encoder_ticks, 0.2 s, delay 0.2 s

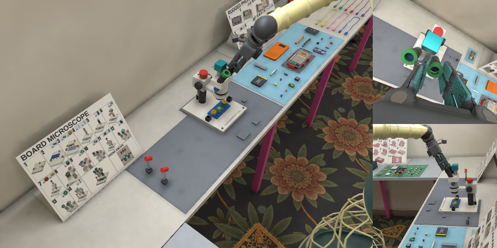R joints 151 58 31 117 -91 -68 65, 707 -423 293, 38 -20 -90, -31 -95 8, 31. Torso joints 577. Camera 677 793 1204, 13 -67 -73, -98 -20 0
3768,2708,2400,3375,1013,1272,2789,31,577

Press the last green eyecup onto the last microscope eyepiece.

3757,2706,2396,3370,1006,1284,2790,23,577
